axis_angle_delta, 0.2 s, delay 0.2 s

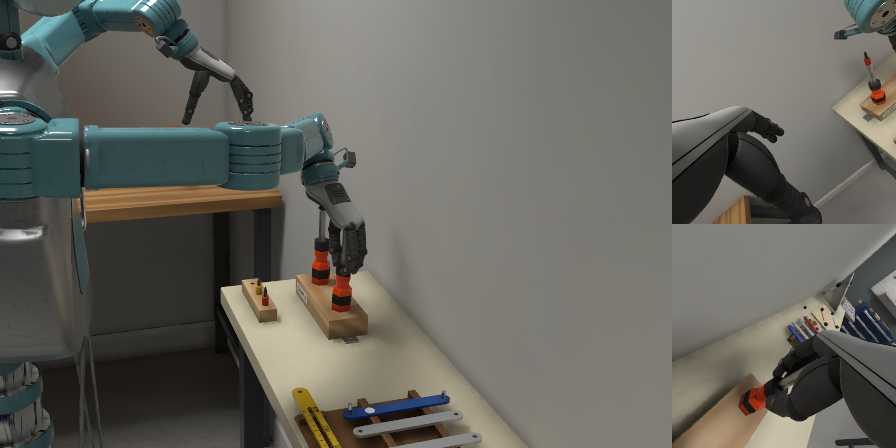R 559 -106 121, 0 -1 -100, 19 -98 1, 22, tips 14 28 125, 24 65 125, 6 66 125. L 420 246 292, 0 0 -100, -100 0 0, 96, tips 15 12 123, 21 -106 124, 4 -106 125. Base. Camera 91 -1351 705, 32 88 -36, 94 -33 3

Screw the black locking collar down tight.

right position: 0.1 0.0 0.0; rotation: 0.00 0.00 1.00 35.7; gripper: 2.9; thumb: 0.0 -0.4 0.0; index: 0.0 0.3 0.0; middle: 0.0 0.3 0.0
left position: 0.0 0.0 0.0
base: 0.0 0.0 0.0
